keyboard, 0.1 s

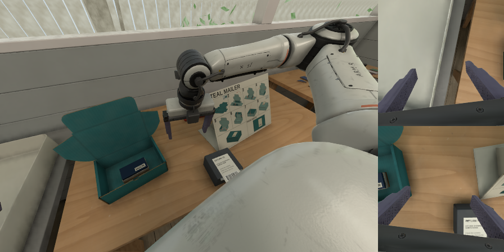R -5 358 325, -5 98 20, 97 0 24, 124. L -511 354 39, -21 95 22, 74 0 67, 100. Base. Head -36 45. Camera 1349, 0 71 71, 100 0 0

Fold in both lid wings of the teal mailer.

B 1 0 -1.0
